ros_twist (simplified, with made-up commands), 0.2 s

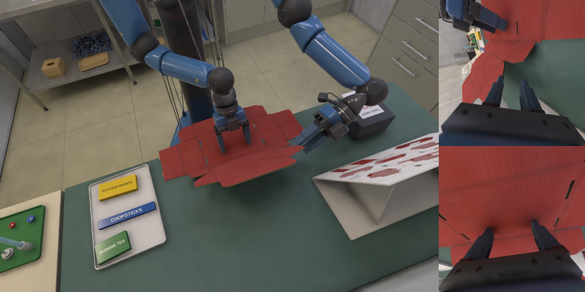R 498 15 839, 40 0 -92, 0 100 0, 80. L 614 188 900, 9 -85 -53, 28 53 -80, 35. Base. Camera 931 -119 1514, -55 10 -83, 32 94 -10

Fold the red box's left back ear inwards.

right_twist: {linear: {x: 0.000, y: 0.000, z: -0.003}, angular: {x: 0.01, y: 0.11, z: 0.00}}
right_gripper: {position: 0.080}
left_twist: {linear: {x: -0.023, y: 0.008, z: -0.128}, angular: {x: 0.32, y: 0.52, z: 0.44}}
left_gripper: {position: 0.008}
cmd_vel: {linear: {x: 0.000, y: 0.000}, angular: {z: 0.00}}
